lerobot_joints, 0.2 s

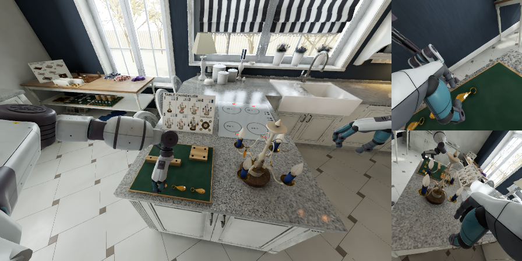R joints 79 70 -62 74 115 -81 -67, 665 -556 278, 0 0 -100, 38 93 -1, 46, tips 21 25 153, 30 91 154, 6 92 154. L joints 91 53 -111 108 108 -85 -125, 436 264 43, -1 0 -100, 100 7 -1, 22, tips 24 -29 133, 25 -88 136, 9 -54 93. Torso joints 555. Base. Head 13 40. Camera 130 19 696, 75 17 -64, 22 -98 0
{"right_j1.pos": 78.7, "right_j2.pos": 70.1, "right_j3.pos": -61.9, "right_j4.pos": 74.4, "right_j5.pos": 114.5, "right_j6.pos": -80.6, "right_j7.pos": -67.0, "right_grip.pos": 39, "right_thumb_x.pos": 21.2, "right_thumb_y.pos": 24.8, "right_thumb_z.pos": 153.3, "right_index_x.pos": 29.5, "right_index_y.pos": 91.5, "right_index_z.pos": 154.5, "right_middle_x.pos": 5.7, "right_middle_y.pos": 91.7, "right_middle_z.pos": 154.3, "left_j1.pos": 91.1, "left_j2.pos": 53.3, "left_j3.pos": -111.0, "left_j4.pos": 108.4, "left_j5.pos": 108.0, "left_j6.pos": -85.3, "left_j7.pos": -125.4, "left_grip.pos": 18, "left_thumb_x.pos": 24.1, "left_thumb_y.pos": -28.6, "left_thumb_z.pos": 133.3, "left_index_x.pos": 25.1, "left_index_y.pos": -87.5, "left_index_z.pos": 135.6, "left_middle_x.pos": 8.5, "left_middle_y.pos": -54.1, "left_middle_z.pos": 93.3, "t1.pos": 555.1, "forward.pos": 0.0, "left.pos": 0.0, "turn_left.pos": 0.0, "pan.pos": 12.6, "tilt.pos": 39.5}

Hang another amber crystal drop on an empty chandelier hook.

{"right_j1.pos": 78.7, "right_j2.pos": 70.1, "right_j3.pos": -61.9, "right_j4.pos": 74.3, "right_j5.pos": 114.5, "right_j6.pos": -80.6, "right_j7.pos": -67.0, "right_grip.pos": 39, "right_thumb_x.pos": 21.1, "right_thumb_y.pos": 24.9, "right_thumb_z.pos": 153.3, "right_index_x.pos": 29.5, "right_index_y.pos": 90.8, "right_index_z.pos": 154.7, "right_middle_x.pos": 5.8, "right_middle_y.pos": 91.8, "right_middle_z.pos": 154.3, "left_j1.pos": 90.5, "left_j2.pos": 53.0, "left_j3.pos": -111.0, "left_j4.pos": 107.9, "left_j5.pos": 107.7, "left_j6.pos": -84.9, "left_j7.pos": -125.6, "left_grip.pos": 18, "left_thumb_x.pos": 24.2, "left_thumb_y.pos": -28.3, "left_thumb_z.pos": 133.3, "left_index_x.pos": 25.0, "left_index_y.pos": -87.0, "left_index_z.pos": 135.2, "left_middle_x.pos": 7.8, "left_middle_y.pos": -54.1, "left_middle_z.pos": 92.8, "t1.pos": 555.1, "forward.pos": -0.1, "left.pos": -0.1, "turn_left.pos": 0.0, "pan.pos": 12.4, "tilt.pos": 39.5}
